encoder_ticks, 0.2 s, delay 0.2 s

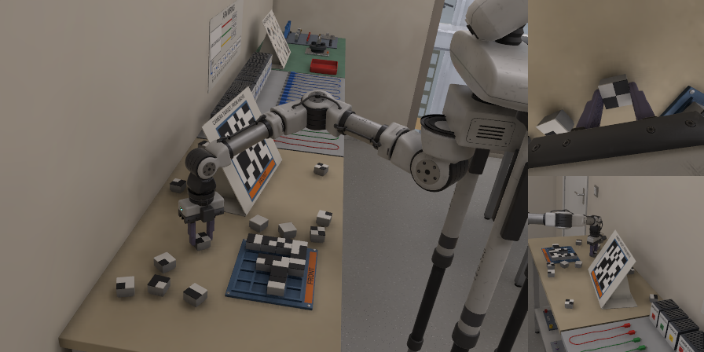R joints 38 97 -107 86 99 -74 96, 810 33 30, -1 0 -100, -77 -64 0, 40. Torso joints 683. Base. Camera 546 1118 818, 9 -88 -47, -99 -14 7
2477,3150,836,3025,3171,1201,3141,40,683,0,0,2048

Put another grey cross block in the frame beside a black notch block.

2503,3183,877,3092,3185,1170,3103,1,683,0,0,2048
